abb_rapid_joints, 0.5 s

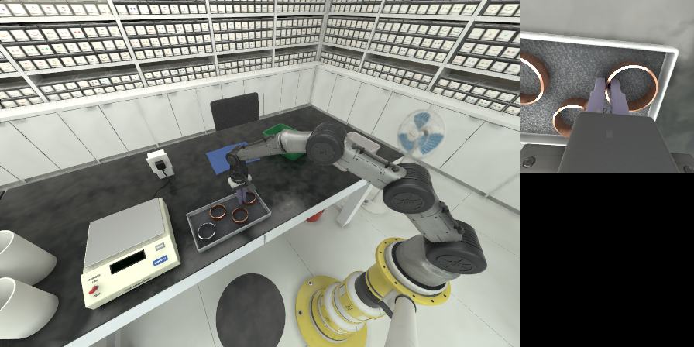R joints -31 51 14 58 0 57 31, 501 295 814, 0 0 -100, 0 -100 0, 6. Camera 71 458 1410, 62 -36 -69, -51 -86 0
MoveAbsJ [-30.5,51.0,14.0,58.2,0.0,56.9,30.5], vmax, fine, tool0;
g_MoveTo 5.9;

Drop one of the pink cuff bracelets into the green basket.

MoveAbsJ [-28.5,45.4,10.9,58.5,-0.7,64.3,28.8], vmax, fine, tool0;
g_MoveTo 0.4;
